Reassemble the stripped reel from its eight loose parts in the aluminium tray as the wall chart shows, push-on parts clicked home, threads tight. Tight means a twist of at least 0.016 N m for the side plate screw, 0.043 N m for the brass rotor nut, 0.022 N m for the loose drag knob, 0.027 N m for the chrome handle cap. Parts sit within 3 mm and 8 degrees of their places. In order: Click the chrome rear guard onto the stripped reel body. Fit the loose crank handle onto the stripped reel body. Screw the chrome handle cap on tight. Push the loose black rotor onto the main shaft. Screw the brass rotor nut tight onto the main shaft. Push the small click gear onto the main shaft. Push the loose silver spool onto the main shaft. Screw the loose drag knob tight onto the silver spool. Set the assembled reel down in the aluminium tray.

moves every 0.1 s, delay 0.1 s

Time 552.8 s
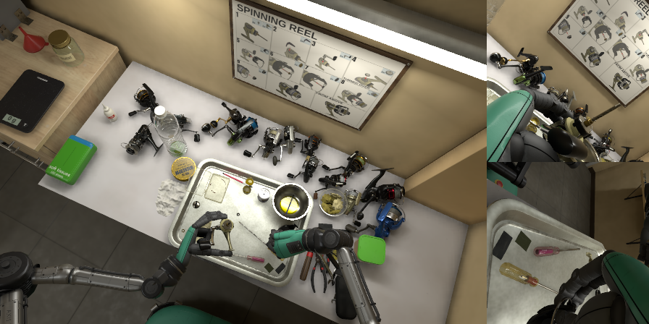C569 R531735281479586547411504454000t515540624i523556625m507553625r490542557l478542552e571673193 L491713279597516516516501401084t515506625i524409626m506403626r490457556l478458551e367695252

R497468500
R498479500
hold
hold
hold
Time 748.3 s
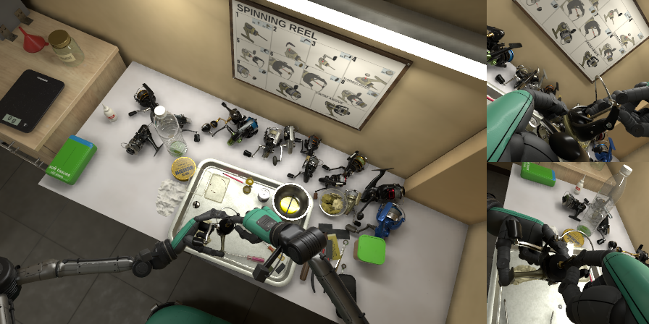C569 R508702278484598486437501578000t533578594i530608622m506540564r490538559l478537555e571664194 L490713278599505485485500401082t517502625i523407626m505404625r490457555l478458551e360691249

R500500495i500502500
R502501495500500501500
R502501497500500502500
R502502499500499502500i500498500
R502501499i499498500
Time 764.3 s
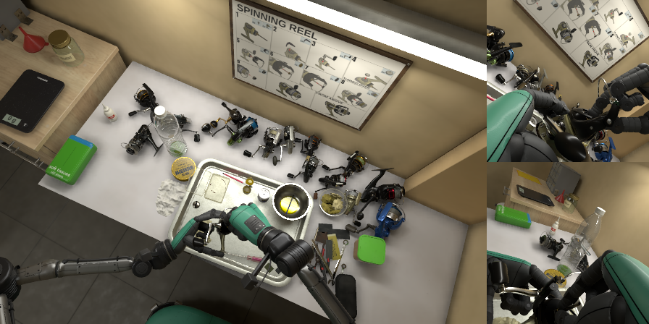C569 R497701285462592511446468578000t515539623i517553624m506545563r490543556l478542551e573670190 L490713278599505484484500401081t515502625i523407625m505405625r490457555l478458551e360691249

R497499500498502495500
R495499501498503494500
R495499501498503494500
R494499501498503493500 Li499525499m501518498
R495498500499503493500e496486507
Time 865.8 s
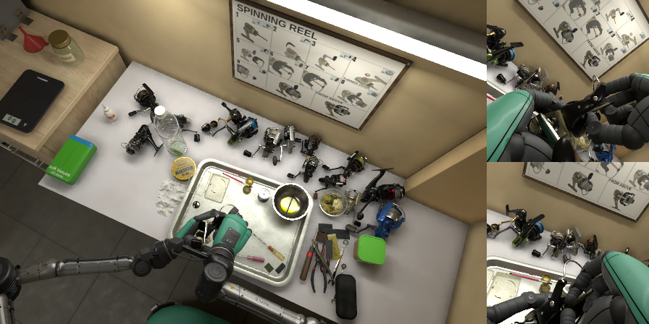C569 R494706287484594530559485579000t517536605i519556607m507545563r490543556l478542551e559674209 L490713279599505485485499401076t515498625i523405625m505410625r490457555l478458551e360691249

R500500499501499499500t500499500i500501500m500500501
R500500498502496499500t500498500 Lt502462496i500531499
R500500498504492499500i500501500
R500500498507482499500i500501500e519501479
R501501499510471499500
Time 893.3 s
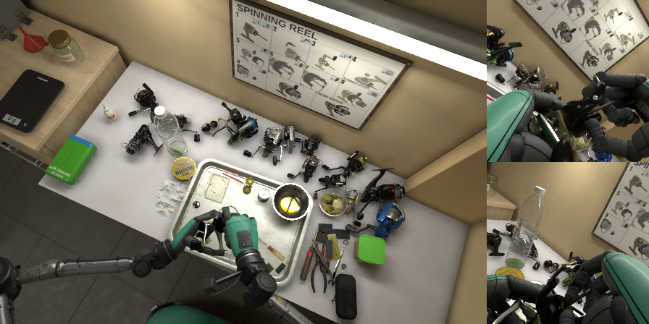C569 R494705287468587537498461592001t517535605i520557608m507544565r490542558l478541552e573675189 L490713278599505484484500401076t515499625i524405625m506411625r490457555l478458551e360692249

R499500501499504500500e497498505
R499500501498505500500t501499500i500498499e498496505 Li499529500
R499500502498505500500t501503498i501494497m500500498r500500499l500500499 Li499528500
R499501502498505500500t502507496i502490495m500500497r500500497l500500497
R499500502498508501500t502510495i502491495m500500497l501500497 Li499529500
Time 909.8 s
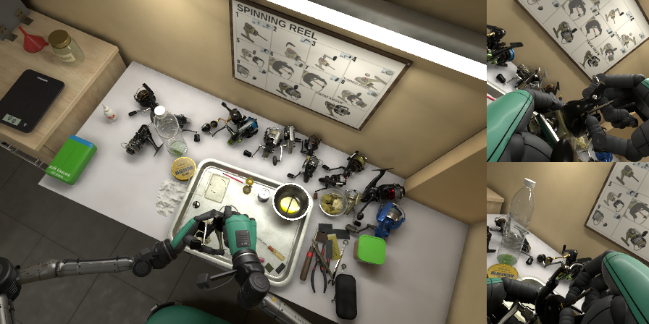C569 R494706288473589537514466593000t517537605i519557607m506544568r490541560l479540555e571674194 L490713279599505485485499401076t515499625i523405625m505411625r490457555l478458551e359691249

R499500501496511500500t501505498i500497499
hold
R500500501t501506498i500496498m500500499r500501499l500501499
Ri501496498
Rt502507497i501495498m500500498r500501498l500501499
Rl500500499
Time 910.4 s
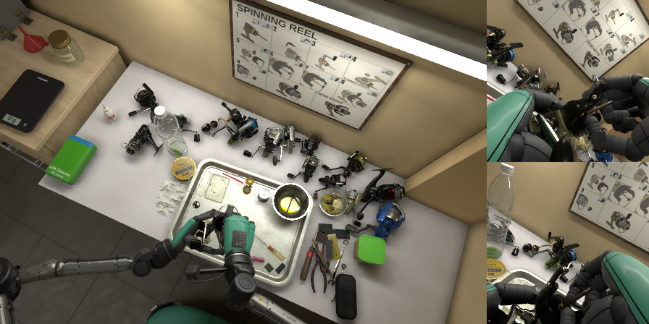C569 R494706287476590536523469593000t517537605i519556607m506544567r490542559l478541554e569674197 L489713279599505485485499401075t515499625i523405625m505411625r490457555l478458551e359691249

Rt502508496i501494497m500501498l500500499
Rt502509496i501494497r500500498l500500499
Ri501493497l500501499
Rt501510495m500500499r499501498l500501499
Ri501493497m500500498l500501499
R499500501499505500500t501509495i501495498
R499500500496513501500t501506497i500498500m501500500l501500500
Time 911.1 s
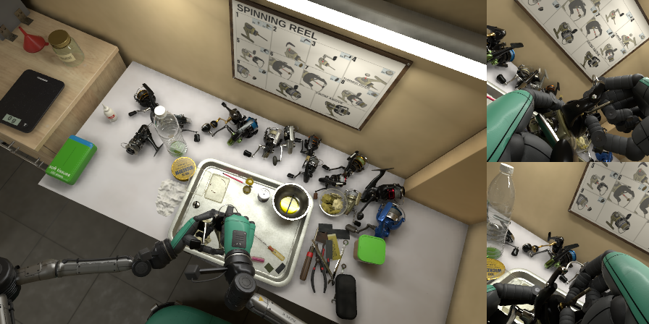C569 R494706287476590536523469592000t518537606i519555606m506545564r490543557l478542552e568674197 L489713279599505485485499401075t515499625i523405625m505411625r490457555l478458551e359691248

R499500501494519501500t501504498i500500501m500500502r500499502l501499501
R498500501493521501500m500499504r500499503l501499502e481495525
R498500501492522501500m500499504r500499503l501499503
R499500501492522501500i500498499
R499500501494518500500t502505498i500497498m500500501l500500501 Lt502462496i499528500
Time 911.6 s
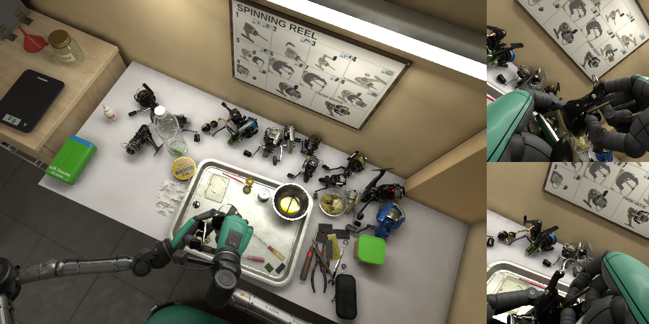C569 R494706287484594532552481583000t517537605i519556608m507544567r490542560l479541554e560673208 L489713279599505485485499401075t516498625i523405625m505411625r490457555l478458551e359691249

R499500501497510500500t502506498
R499499500500504499500t501503499i500499499
R500499499501500499500t501500500i500500501
R500499498502498499500t501498500i500501500
R499499498503494499500t501497500i500502500 Lt501462496i499530499
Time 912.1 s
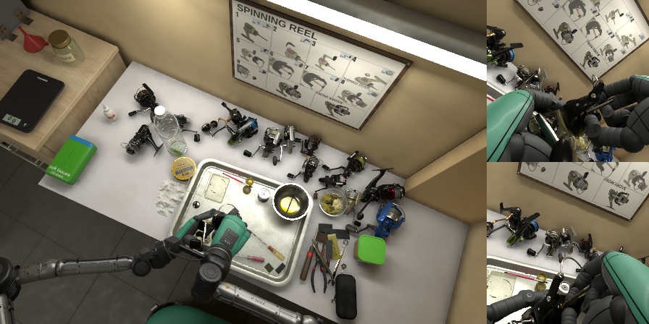C569 R494706287488595530561483578000t516537605i519557608m507544568r490542560l478541555e558672210 L489713279599505485485500401075t516498625i523404625m505411625r490457555l478458551e359691249

R499500498505487499500 Li499532499
R501500499508477499500e523501474
R502500499510470499500t500499501 Li499529500
R503500499511467498500
R502501500512467498500t500499502 Lt504461497i498530499
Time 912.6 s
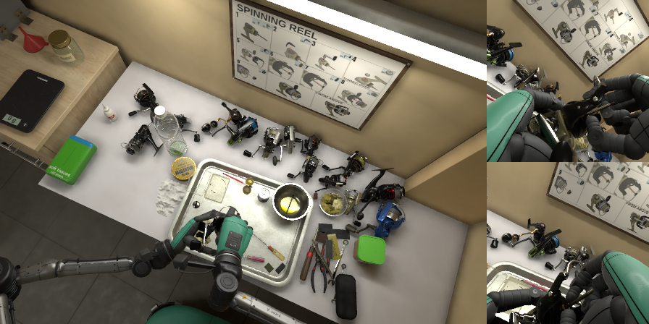C569 R494706287479591536531472591001t517535604i519558608m506544568r490542560l478541555e568674197 L490713278599505484484500401076t513499625i523406625m505411625r490457555l478458551e360691249

R501501501512466499500e519500467
R501501502509473499500t500503502i500495500m500500506r500499506l501498505
R501500502505486500500
Rt500503501i500498500
R500500502t500501499i500498498 Lt505462497i499529500
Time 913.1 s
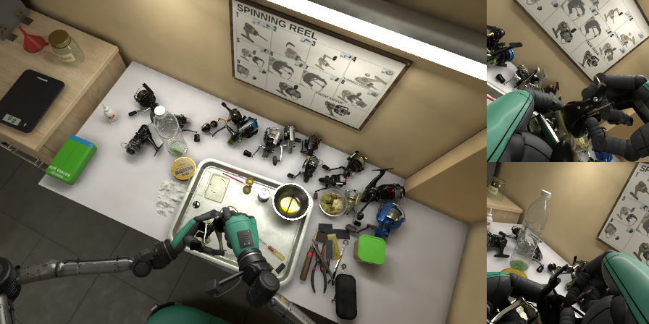C569 R494706287466586537492458590000t517537606i518556609m507543573r490540565l479539559e573673188 L490713279599505484484500401075t513499625i523406625m505411625r490457555l478458551e360691249

R500501502500500500500t501505497i501494496m500500498r500500498l500501498
R500500502t501509495i502490494m500500497r500500497l501500497 Li499528500
R500500502t501510495m500500497l501500497 Li499531499
Rt501511494m500500497r500500497l501501497
Rt501510494i501493497m500500497r500500497l501501497
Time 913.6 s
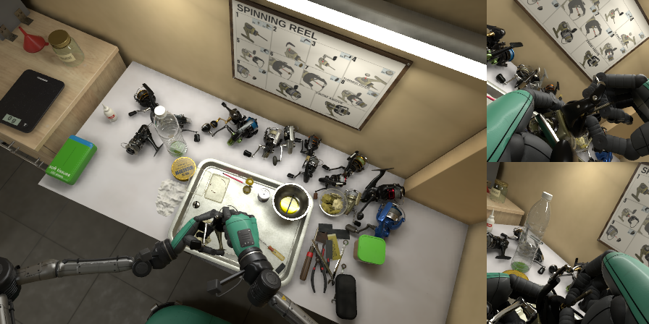C569 R494705288466586537491458590000t518537606i519554606m507543570r490540563l479539557e573673189 L490713279599505485485499401075t515499625i523405625m505411625r490457555l478458551e360691249

Rm500500497 Li499528500
R500501501498505500500m500500497r500501497l500500498
R500501500495514501500m500500497l500500498
R499501500492521501500m500500497r500501497 Lt504462496i499529499
R499501500491524502500t501511494i501494498m500501498l500501498e488500522
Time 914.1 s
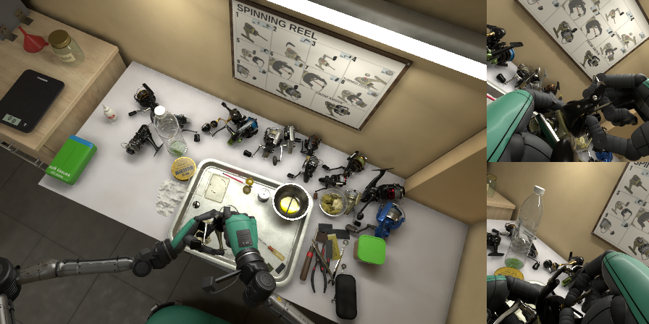C569 R494706288470588537506463593000t518536606i519554606m507544565r490541558l479540553e572674192 L490714279599505484484499401075t515499625i523405625m505411625r490457555l478458551e360691249

R499500501493520501500m500501498r500501498
Rl500501499 Li499528500
R500500500499504500500t502511493r500501499
R501501500l500501500
hold
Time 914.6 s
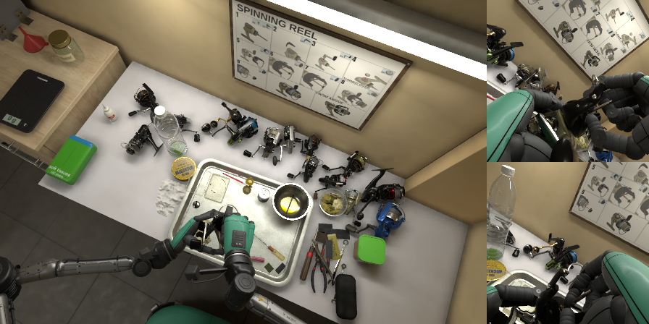C569 R494705287475590536522469592000t517537605i519554607m507545563r490542556l478541551e569673197 L490713279599505484484499401075t516498625i523405625m505411625r490457555l478458551e360691249

R500502501499502500500t501509496i501492496 Li499532499
R499502501497509500500 Li499530500
R499501500494517501500 Li499528500
R499501500492521501500i502492495
R499501501492522501500t502508497i502491495e480495525 Li499530500
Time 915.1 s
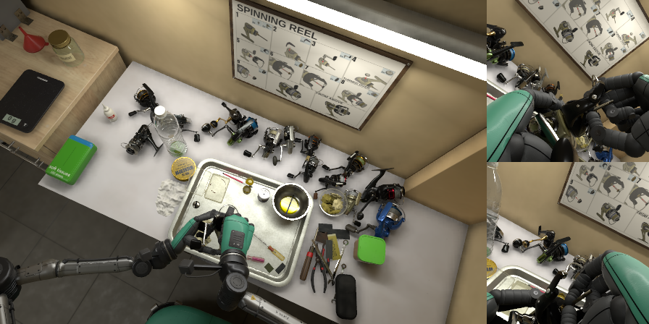C569 R494706287480592534539475589000t517539604i519554607m507545563r490543556l478542551e565673202 L490714279599505485485499401075t516498625i522405625m505411625r490457555l478458551e359692249

R499501501493522501500
R499501500493521500500
R499502500495514500500 Lt501463497i500529500
hold
R500501501499502500500
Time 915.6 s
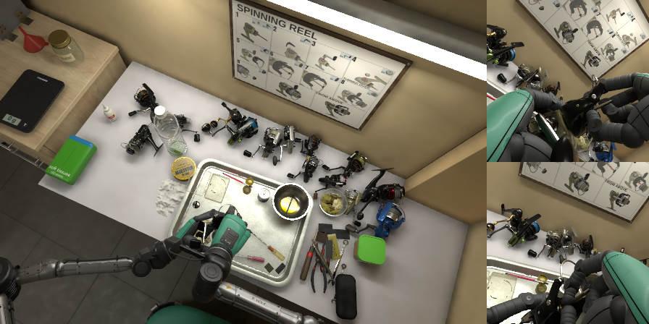C569 R494706287488595530561484577000t517539605i522553607m507545563r490543556l478542551e558672210 L489714279599505485485499401075t516498625i523405625m505411625r490457555l478458551e359691249

R500501500 Li500531499
hold
Rt501504498i499495497
R499501498501499499500t500500499i500499500 Lt501462496i499528500
R499501497502497499500t500499500i500501500
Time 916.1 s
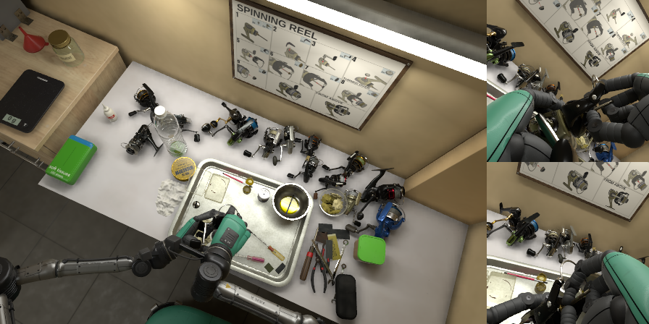C569 R494706287488595530561483577000t517539604i521553607m507545563r490543556l478542551e558672210 L489714279599505485485499401075t515499625i523405625m505411625r490457555l478458551e359691249

R499501497503494499500t500498500i500502500 Li499531499
R500501498505487499500t500497500i500503500
R501501498507477499500i500503500m500500501e523501474
R502501499510470499500t500496501i500504500m500500502r500499501l500499501
R502500499511467499500t500497502i500504501
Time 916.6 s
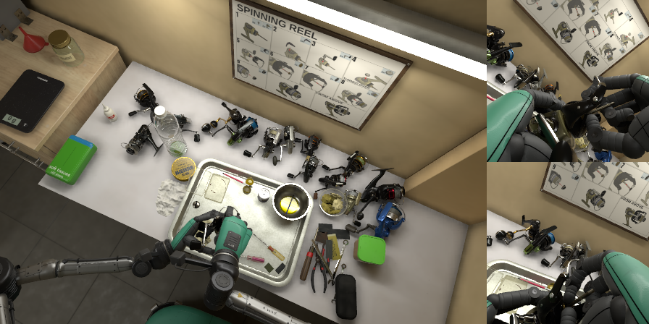C569 R494706287481592535536473589000t517536604i522557607m507545564r490542557l478542552e566673201 L490713278599505484484500401075t513499625i523406625m505411625r490457555l478458551e360691249

R502500500512466498500
R501501501511466498500e519499468 Lt504462497
R501501502509473499500t500503502i497496500m499499509r500499509l501498507
R500500502505486500500
Ri497500500l501499506
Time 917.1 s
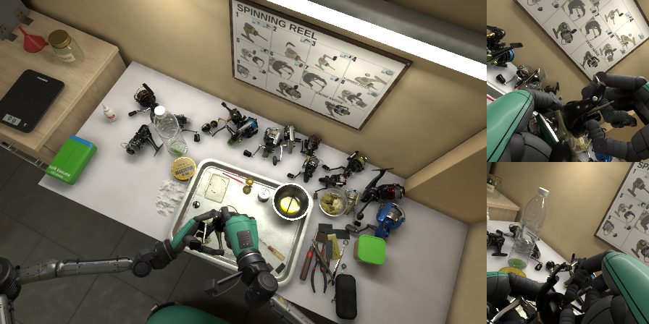C569 R494706287466586537492458590000t517537606i519558608m506543572r490540564l479539558e573673188 L490713278599505485485500401075t514499625i523406625m505411625r490457555l478458551e360691248

R499500502t500498500i499499499
R499500502500500500500t501502498i501495497m501500500r500500499l500501500 Lt505461497
R500500502t501506497i502491496m500500497r500500497l500500497
Rt502509496i502490495m500500497l501500497
R500500501t501509496m500500497r500500497l501500497 Li498529500
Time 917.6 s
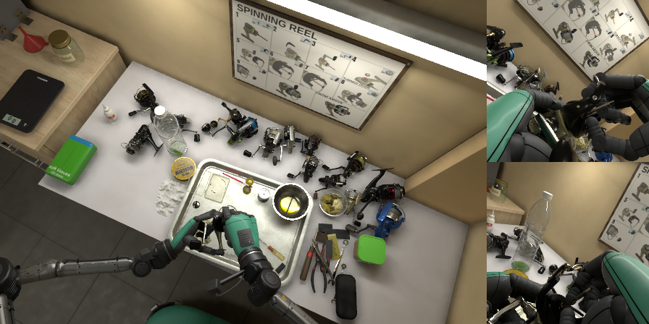C569 R494706288466586537491458590000t518536605i519555607m506543571r490540564l479539557e573673189 L490713279599505485485500401075t515499625i523405625m505411625r490457555l478458551e360691249

Rt501511495m500500497r500500497l501501498
Rt502510495i501494498m500500497r500500497l500500498
R498501500498505500500m500500497r500500497l500500498 Li499531499
R498501500495514501500m500500497r500500497l500500498
R498500499493521502500m500500497l500501498
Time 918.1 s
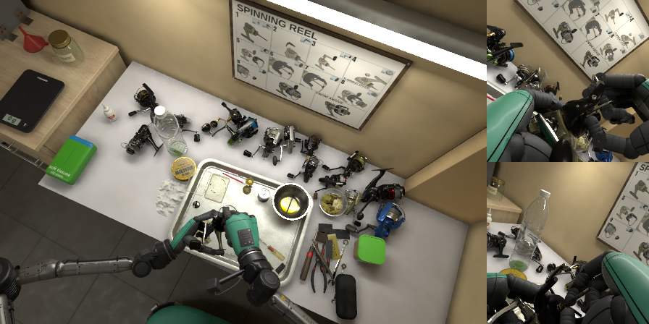C569 R494706288468587537498460592000t517537606i520554606m506543567r490540560l479540554e573673190 L489713279599505485485500401075t515498625i523405625m505411625r490457555l478458551e359691248

R498500499492524502500t502509495i500495498r500501498e487499522 Li499529500
R498500500493520501500t502507496i500497499m500501498l500501499
R499500500496511500500m500501500r499502499
R499501500
hold
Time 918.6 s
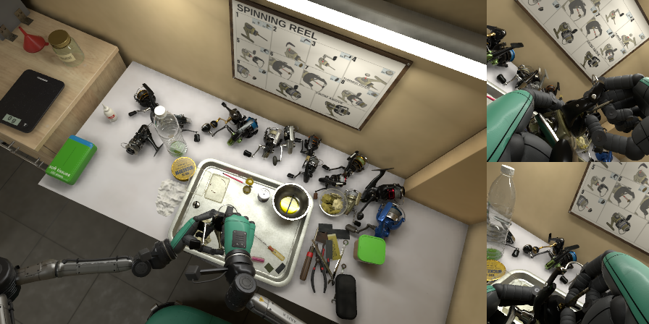C569 R494706287476590536522469592000t517537606i519554606m506544565r490542557l478541552e569673196 L489713279599505485485499401075t516498625i523405625m505411625r490457555l478458551e359691248

Rt502507496
Rt501505497i500498500
R499500499t500502499i500499500
R499500498500501500500t500499500i500501500
R499500497500502500500t500498500 Lt502462496i499531499
R498500497499503500500t500497500i500502500
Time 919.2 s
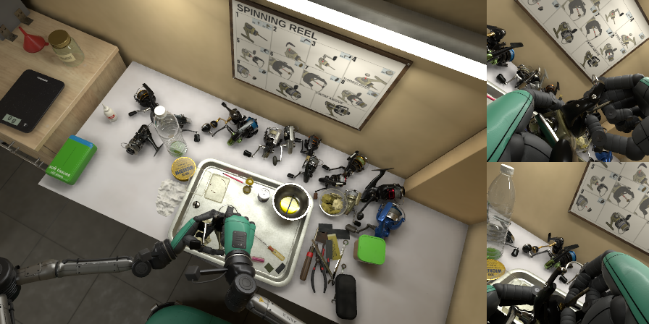C569 R494706287476590537523469592000t517537606i519555606m506544565r490542557l478541552e569673196 L490713278599505485485500401075t515499625i523405625m505411625r490457555l478458551e360691248

R498500498498504500500t500498500
R498500499497505500500
R498500500498504500500
R498500499499502500500
Rt501498502
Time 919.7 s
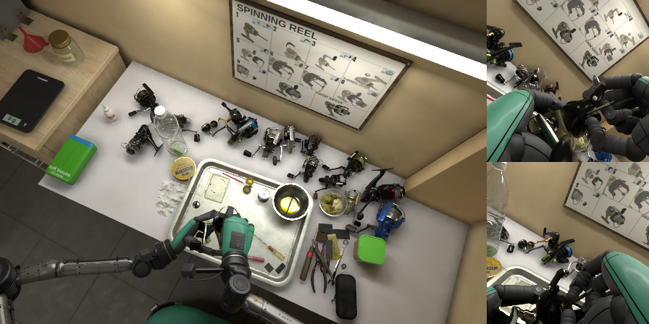C569 R493706287478591535528472592000t516536605i519557607m506544565r490542557l478541552e568673198 L490713278599505484484500401075t514499625i523406625m505411625r490457555l478458551e360691248

R500500499
hold
R499500500499501500500
R498500501498503501500t501497502i500499499
R497500502498503501500t500503501i499501501m500499509r500498509l500498507 Lt505461496
R498501502i499502501
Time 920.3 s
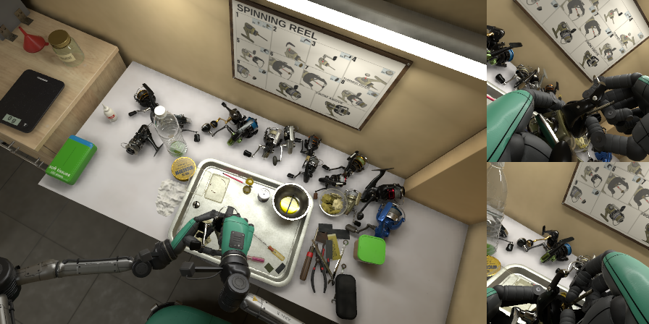C569 R493706287478591534531474592000t517535606i519557606m506544565r490542558l478541552e567673200 L490713278599505484484500401075t514499625i523406625m505411625r490457555l478458551e359691248

R499502502t501503501 Li498529500
R500501502t501499500i500499500r500500502 Li499527500
R500501502t501502498i501495498m500500499r500500498l501500499
Rt502506497i502492496m500500497r500500497l501501497 Li499529500
Rt502509496i502491495m500500497
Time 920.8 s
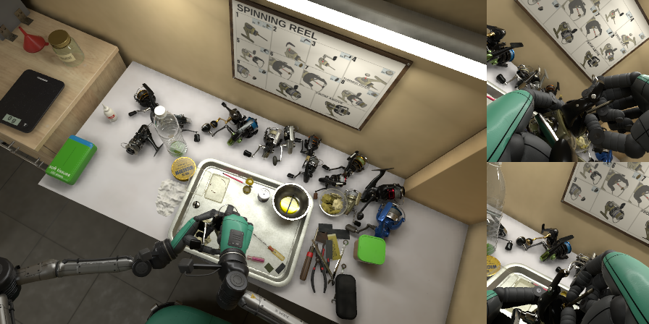C569 R493706287478592533531474592000t517537605i519557607m506543573r490540565l479539558e566673200 L490713279599505485485499401075t515498625i523405625m505411625r490457555l478458551e360691248

Ri501492496m500500497r500500497l501501497
R500501501499501500500t501508496i500495498m500500497r500500497
Rt502507497i501495499m500500497l500500498
Rt502508496m500500497r500500497l500500498
Ri501495499m500500497l500500498
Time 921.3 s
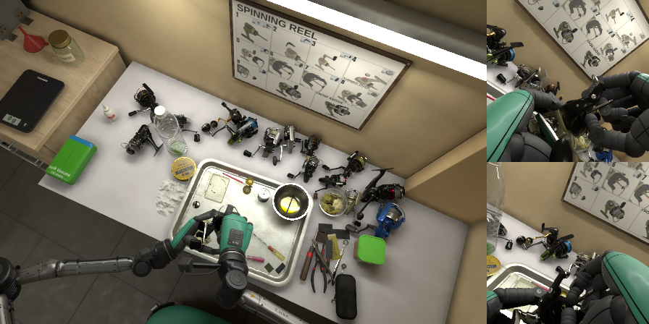C569 R493706287478592532531475592000t517537605i519556606m506543568r490540561l479540554e566673200 L489714279599505485485499401075t516498625i522405625m505411625r490457555l478458551e360691248

Rt502507497i500496499r500501498l500501498
Rt502507496m500501498
Rr500501499
Rm500501500r500501500l500500501
Rm500500502r500501501 Lt502462496
R500501501i500497499l501499502
Rm500499502r500500501
R500501502r500499501
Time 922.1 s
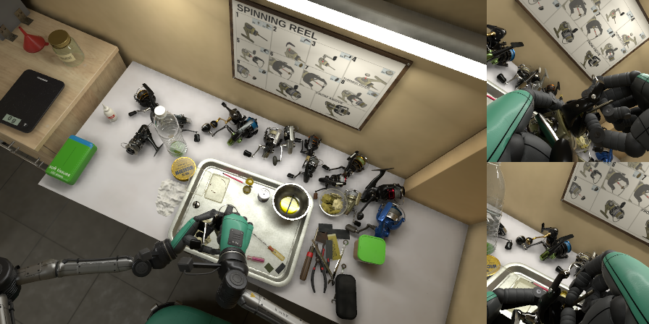C569 R493706288478592532531475592000t517537605i519556606m507543567r490542560l479540554e566673201 L489714279599505485485499401075t516498625i522405625m505411625r490457555l478458551e360691249

Rm500500501l500500501
Ri500497500
R500501502t502504498i500500501m500500501r500500501l500500501
Ri500501501m500500502l500500501
Rr500500502
Rm500500502l500500501 Lt501463496i500529500
Ri500499500
Ri500498500
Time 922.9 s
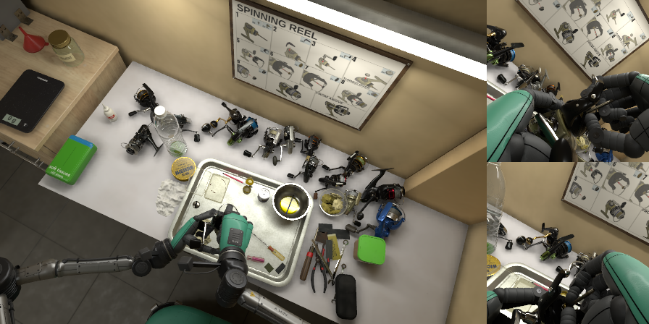C569 R493706288478592532531475592000t517537604i519557607m507543570r490541562l478540556e566673201 L489713279599505485485499401075t515498625i523404625m505411625r490457555l478458551e359691249

Rt501505498i500497499l501500500
Ri500496499r500500499
Rt502506498m500500499
Ri501496498
Rt502507497i501495498l500500499
R500501501500503500500t502508496r500500499
R500501501499506500500t502509496i501495497m500501499
R500501502498507500500i501494497
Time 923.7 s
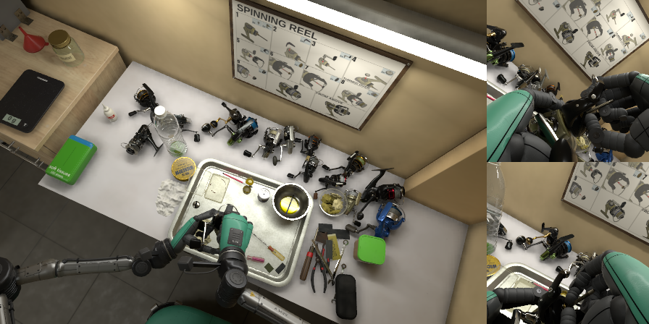C569 R493706288478592533533476591000t517537604i519556607m507543569r490541561l479540555e565673202 L489713279599505485485499401075t515498625i523405625m505411625r490457555l478458551e359691249

R500501502498507500500t502510496
R501501502498505500500i501493496m500500499r500501499l500500499
Rt503511495
Rt503511494i502492495
Rt503512494i502491495m500500499r500500499l500501499
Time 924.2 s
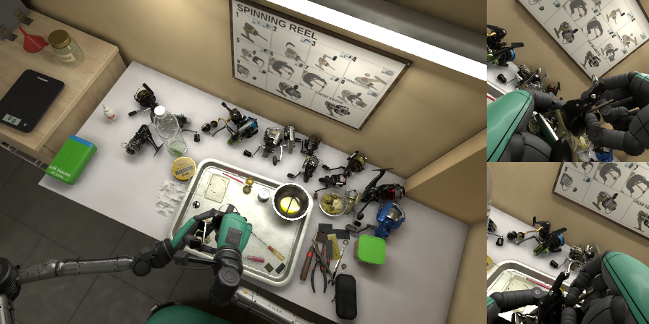C569 R493706288480593531540479589000t517537605i519556607m507544568r490542560l478540554e564673204 L489714279599505485485499401075t515498625i523404625m505411625r490457555l478458551e360691249

hold
Rt502513493i501490494m500500499
Lt500463496
Rt503514493i502489494m500500499r500500499
Rt503515492
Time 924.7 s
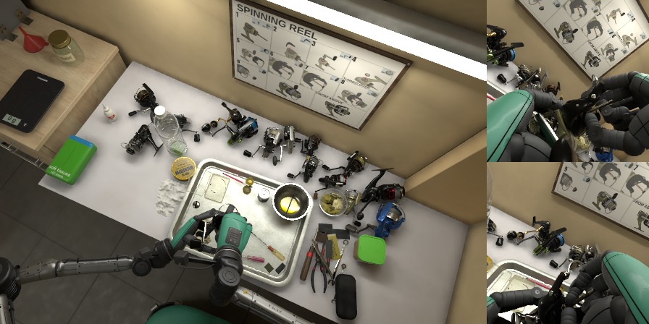C569 R493706288480593531540479589000t517537604i519556607m507544566r490542559l478541554e564673204 L489714279599505485485499401075t514498625i523404625m505411625r490457555l478458551e360691249

Ri502488493m500500499l501500499
Rt504516491r499501499
R500501501500502500500i502487492m500500499
R500501501499505500500t503517490i500487491
R500501501497508500500i500486491r500500499
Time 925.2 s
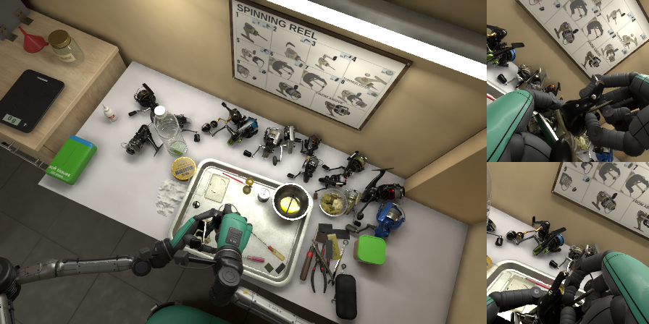C569 R493706288480593531541479589000t517538605i520556607m507544565r490542558l479541553e563673204 L489714279599505485485499401075t514498625i523404625m505410625r490457555l478458551e360691249

R501501502497510500500t505518489i503485490m500501499e491496511
R501501501497510500500l500501499
hold
Rt505519488i504484489m500500499r500501499 Lt503463497
hold
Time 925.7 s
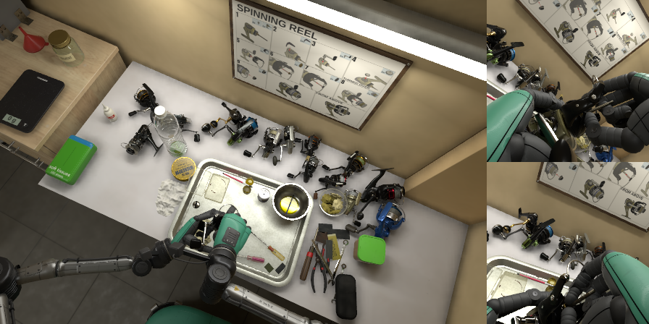C569 R493706287483594530551483584000t517538605i519556608m507545564r490543557l478542552e561672207 L490714279599505485485499401075t514498625i523404625m505410625r490457555l478458551e360691249

Rt505520487i504483488m500500499r500501499l500500499
R501501502
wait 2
R501501501500503500500
R501501501499506500500
R501501501498508500500
R501501501498508500500
